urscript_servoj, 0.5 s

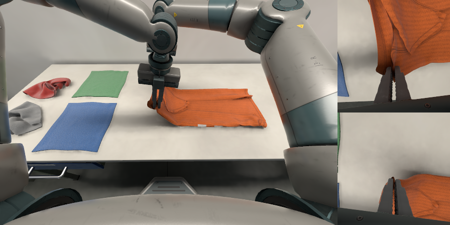R joints 105 9 -99 74 -71 81 -117, 669 51 935, 0 14 -99, 0 -99 -14, 5. L joints 123 17 -110 120 115 -76 93, 447 50 935, 0 14 -99, 0 -99 -14, 7. Torso joints 572. Base. Head 0 52. Camera 131 1 1290, 61 0 -79, 0 -100 0
servoj([1.8368, 0.1556, -1.7239, 1.2899, -1.2317, 1.4083, -2.0346]) # right
rq_move(245) # right
servoj([2.1530, 0.2883, -1.9154, 2.0928, 2.0030, -1.3196, 1.6166]) # left
rq_move(240) # left
set_torso([0.572])
set_base([0.000, 0.000, 0.0000])
set_head([-0.0004, 0.9074])

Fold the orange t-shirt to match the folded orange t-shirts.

servoj([1.8785, 0.3056, -1.6469, 1.3511, -1.1686, 1.4446, -2.0949]) # right
rq_move(241) # right
servoj([2.2193, 0.1223, -1.8402, 1.8950, 2.1522, -1.4789, 1.5802]) # left
set_base([0.000, 0.000, -0.0001])
